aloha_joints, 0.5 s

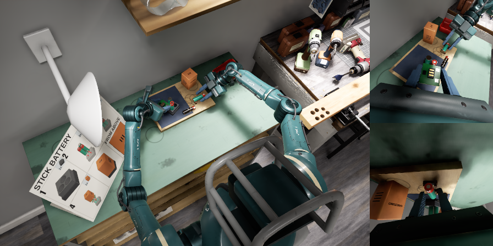R joints 69 40 -73 52 -63 68 84, 612 -246 909, 16 65 -75, -98 -1 -21, 31. L joints 51 3 -29 73 -124 75 -33, 605 -40 999, 29 -71 -65, -92 -39 1, 46. Torso joints 420. Base. Camera 27 227 2014, 39 -27 -88, -50 -87 4
[0.893, 0.060, -0.514, 1.274, -2.159, 1.317, -0.585, 0.42, 1.198, 0.701, -1.277, 0.904, -1.107, 1.193, 1.472, 0.28, 0.420, 0.000, 0.000, 0.000]

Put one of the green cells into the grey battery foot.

[0.893, 0.060, -0.514, 1.274, -2.158, 1.317, -0.585, 0.38, 1.193, 0.693, -1.277, 0.891, -1.107, 1.190, 1.464, 0.00, 0.420, 0.000, 0.000, 0.000]
